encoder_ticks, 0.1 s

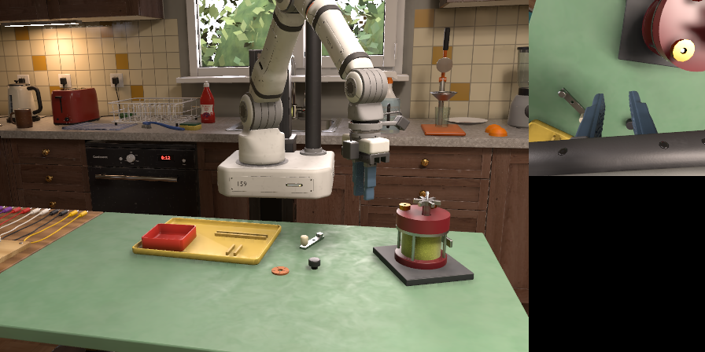R joints -33 32 99 0 48 91, 519 302 142, 0 0 -100, 84 54 0, 29. Torso joints 535. Base. Camera 1568 271 438, -96 -17 -24, -17 99 -2
1669,2417,3176,2049,2596,3083,29,535,0,0,2048

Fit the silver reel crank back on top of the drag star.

1702,2398,3291,2044,2504,2893,27,535,0,0,2048
